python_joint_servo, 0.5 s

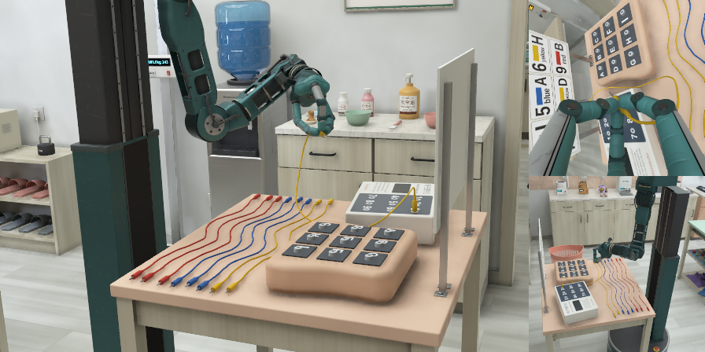R joints -51 4 118 -90 -104 -121, 400 72 259, 43 -53 -73, -46 56 -68, 4, tips 0 -6 147, 10 6 150, -11 6 150. Torso joints 795. Base. Camera 911 -1449 552, -39 89 -24, 92 39 -4
arm.servo_j([-0.894, 0.069, 2.059, -1.577, -1.809, -2.113])
arm.gripper.move(0.004)
arm.move_thumb(0.000, -0.006, 0.147)
arm.move_index(0.010, 0.006, 0.150)
arm.move_middle(-0.011, 0.006, 0.150)
torso.move(0.795)
base.move(0.000, 0.000, 0.000)

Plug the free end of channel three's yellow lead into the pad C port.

arm.servo_j([-0.739, 0.295, 2.178, -1.625, -1.740, -2.469])
arm.gripper.move(0.000)
arm.move_index(0.001, 0.000, 0.144)
arm.move_middle(0.000, 0.000, 0.144)
